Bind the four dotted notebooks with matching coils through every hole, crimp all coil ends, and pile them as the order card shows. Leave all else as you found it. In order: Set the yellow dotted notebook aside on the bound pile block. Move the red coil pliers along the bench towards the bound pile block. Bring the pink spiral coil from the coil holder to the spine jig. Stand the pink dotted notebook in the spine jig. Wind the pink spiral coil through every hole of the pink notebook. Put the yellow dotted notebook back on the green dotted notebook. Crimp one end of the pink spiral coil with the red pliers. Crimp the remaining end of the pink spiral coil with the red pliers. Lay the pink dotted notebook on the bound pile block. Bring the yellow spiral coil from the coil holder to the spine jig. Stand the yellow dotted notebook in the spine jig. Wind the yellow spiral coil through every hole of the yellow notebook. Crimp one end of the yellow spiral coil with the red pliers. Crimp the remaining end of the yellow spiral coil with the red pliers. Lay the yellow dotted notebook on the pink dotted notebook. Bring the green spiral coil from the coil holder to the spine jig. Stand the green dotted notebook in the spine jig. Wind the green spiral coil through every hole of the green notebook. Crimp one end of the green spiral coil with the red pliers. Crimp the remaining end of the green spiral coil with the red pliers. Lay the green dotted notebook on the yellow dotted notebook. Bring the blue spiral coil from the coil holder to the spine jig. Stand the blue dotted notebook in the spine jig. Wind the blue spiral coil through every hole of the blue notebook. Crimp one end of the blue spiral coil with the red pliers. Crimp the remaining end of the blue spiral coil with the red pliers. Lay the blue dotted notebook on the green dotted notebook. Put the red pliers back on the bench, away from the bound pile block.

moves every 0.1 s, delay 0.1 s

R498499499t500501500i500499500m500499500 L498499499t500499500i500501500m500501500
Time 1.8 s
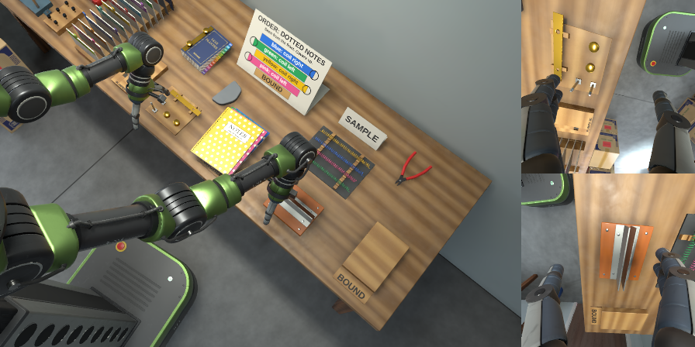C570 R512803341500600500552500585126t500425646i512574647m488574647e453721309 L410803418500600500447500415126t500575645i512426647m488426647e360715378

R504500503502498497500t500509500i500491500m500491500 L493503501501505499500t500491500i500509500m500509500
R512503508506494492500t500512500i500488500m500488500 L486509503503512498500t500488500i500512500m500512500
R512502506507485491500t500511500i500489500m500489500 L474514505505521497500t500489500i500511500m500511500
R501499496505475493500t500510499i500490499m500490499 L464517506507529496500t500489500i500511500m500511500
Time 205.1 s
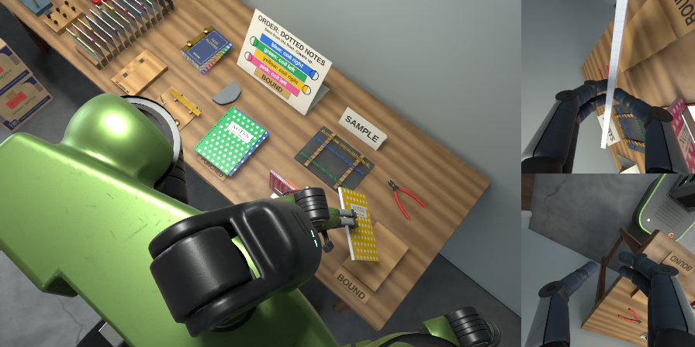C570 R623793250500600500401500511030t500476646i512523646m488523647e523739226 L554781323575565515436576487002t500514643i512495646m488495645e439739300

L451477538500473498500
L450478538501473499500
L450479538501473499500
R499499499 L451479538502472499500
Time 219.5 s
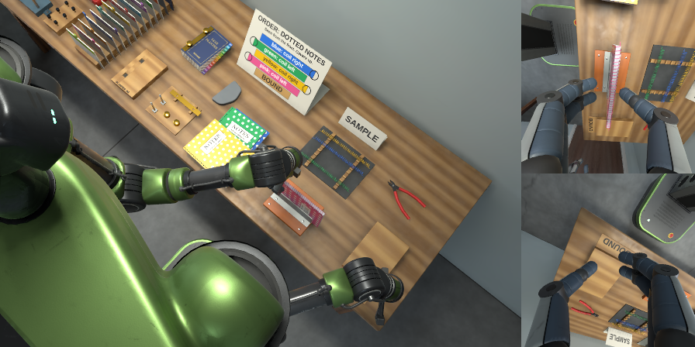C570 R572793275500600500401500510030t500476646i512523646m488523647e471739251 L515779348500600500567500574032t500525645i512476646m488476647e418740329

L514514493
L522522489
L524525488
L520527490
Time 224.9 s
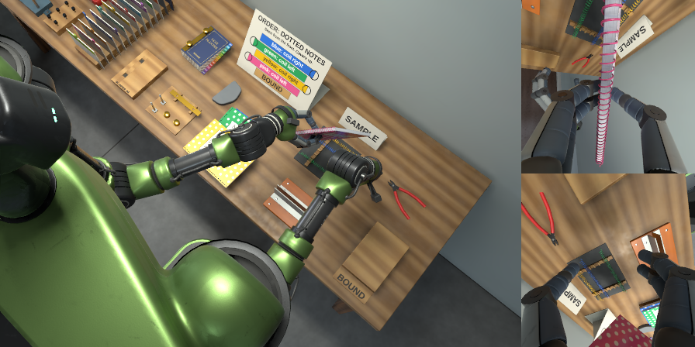C570 R565789353500600500412500453083t500449646i512550647m488550647e501738275 L537765382581558510505476597002t500509644i512490646m488490646e409741329

R495496545501490500500 L515479542492483465500t500480490
R497497527501494500500 L518480542492483465500
R498498513 L519481540491484466500
L518484534492487469500
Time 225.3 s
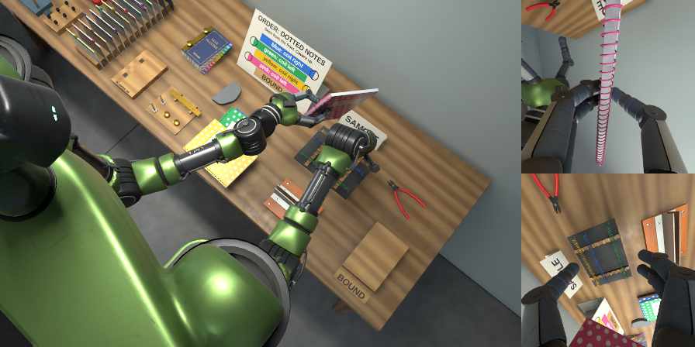C570 R563788367500600500417500444083t500449646i512550647m488550647e505736282 L542758397594524524478489597002t500509644i512490646m488490646e416740332

L515487527494490475500
L509491517496493483500
hold
hold
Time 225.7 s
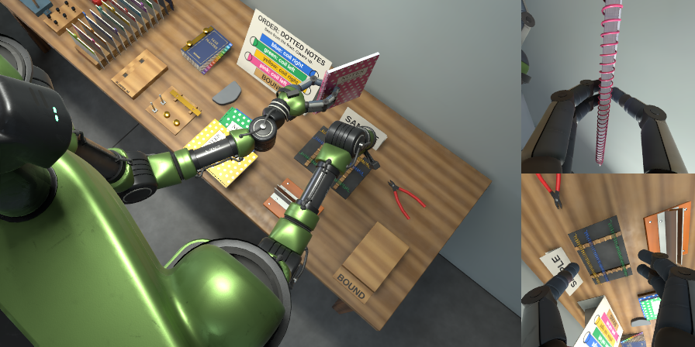C570 R563788368500600500418501443083t500449646i512550647m488550647e505736282 L547754406594501533467503594002t500509644i512490646m488490646e423739336

hold
hold
hold
hold
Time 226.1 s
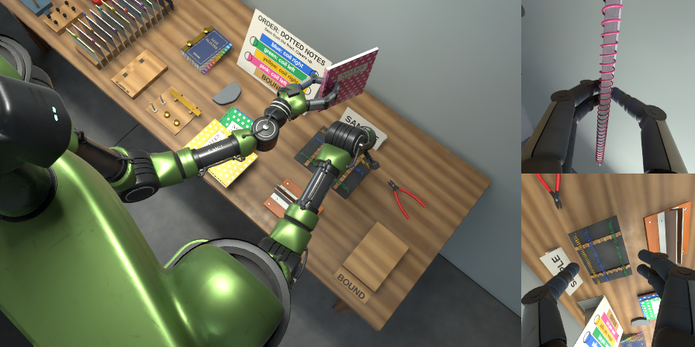C570 R563788368500600500418501443083t500449646i512550647m488550647e505736282 L547754406594500534466504594002t500509644i512490646m488490646e423739336

L500499499
hold
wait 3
B502493500
L499499499 B506482500
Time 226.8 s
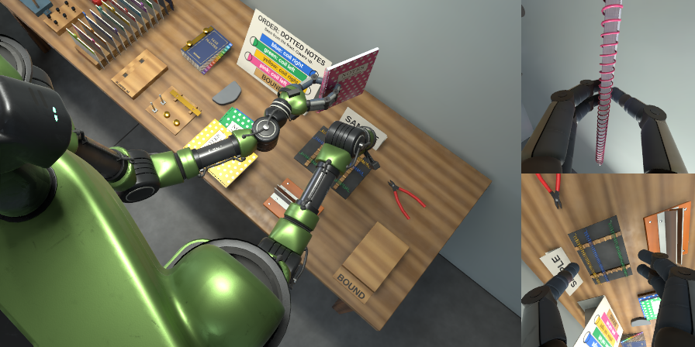C570 R563788367501600500418501443083t500449646i512550647m488550647e505736282 L548754406594500534466504594002t500509644i512490646m488490646e424739335

B510468500
R505501497500499501500 L505500496 B514456500
R506501496 B517447500
B519441500
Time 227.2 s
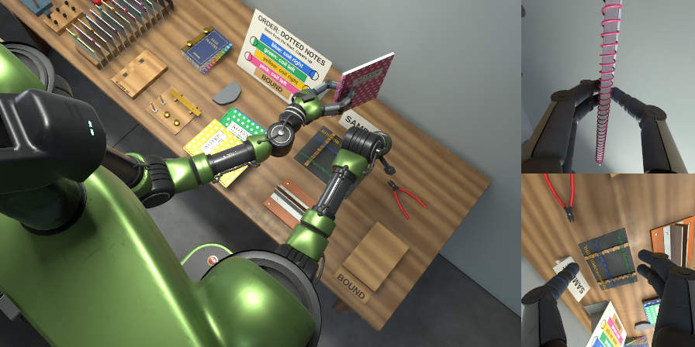C570 R579788361500600500418500443083t500449646i512550647m488550647e522736276 L564754400594500534466504594002t500509644i512490646m488490646e440739329

B520439500
B519439500
B518444500
B515451500
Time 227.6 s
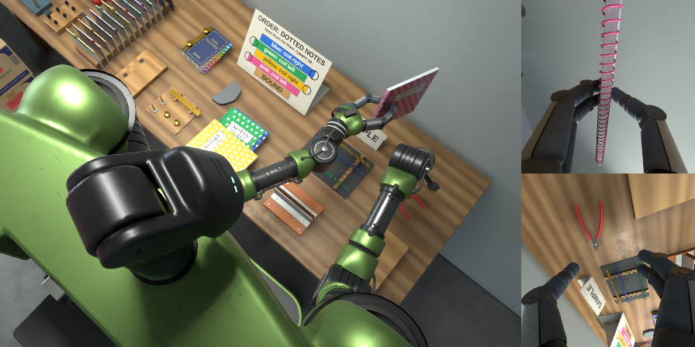C570 R605788350500600500418500443083t500449646i512550647m488550647e545736266 L589754389594500534466504594002t500509644i512490646m488490646e464739319

B512461500
Lt500481491i500519491 B508473500
B505487500
hold
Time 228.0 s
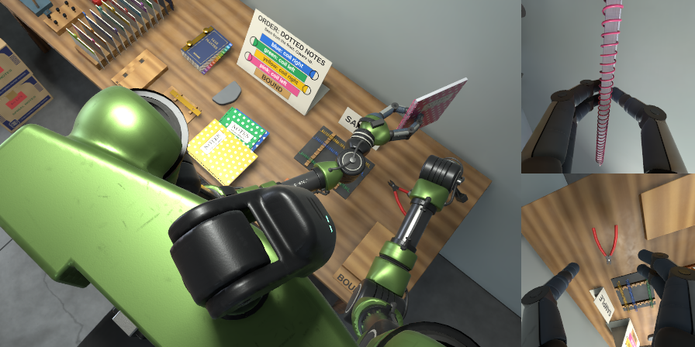C570 R617788345500600500418500443083t500449646i512550647m488550647e557736261 L601754384594500534466503594002t500510644i512490646m488490646e475739314

hold
hold
hold
hold
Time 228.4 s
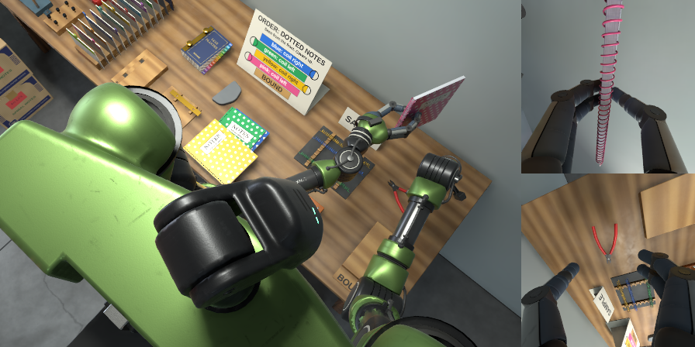C570 R614788347500600500418500443083t500449646i512550647m488550647e557736261 L599754385594499534466504594002t500510644i512490646m488490646e475739314

hold
hold
hold
hold
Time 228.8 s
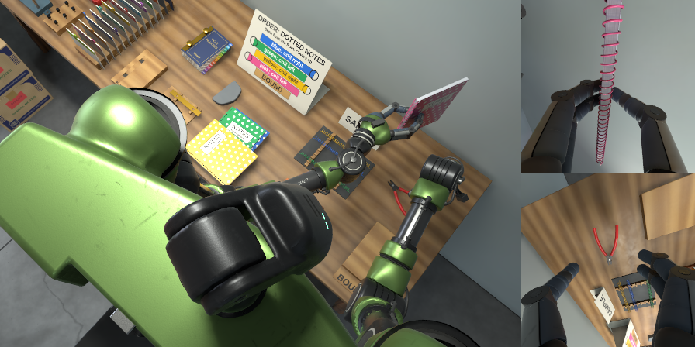C570 R616788346500600500418500443083t500449646i512550647m488550647e557736261 L600754384594500534466504594002t500510644i512490646m488490646e475739314

hold
R499501500 L498501500
R500508499e501508502 L500507499e502508501
R500516499e501516501 L500516499e502517501
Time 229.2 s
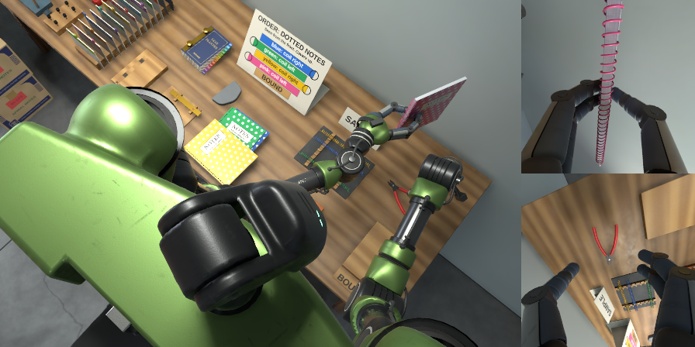C570 R616788346500600500418500443083t500449646i512550647m488550647e557736261 L600755385594500534466504594002t500510644i512490646m488490646e475739314

R499525499e501524501 L500524499e502524501
R499531499e501526501 L499530499e502526501
R499530500e501526501 L499530500e502526501
R499528499e501526501 L499528499e502526501
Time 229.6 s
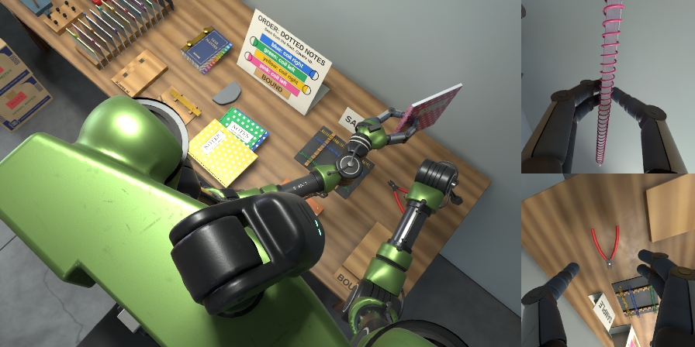C570 R616798346500600500418500443083t500449646i512550647m488550647e557744261 L600764384594500534466504594002t500510644i512490646m488490646e476747314

R499525500e501526501 L499525499e501526501
R499526499e501526501 L499525499e501526501
R499525499e501526501 L499525499i500519490m500520489e501526501
R499525499e501526501 L499525499e501526501
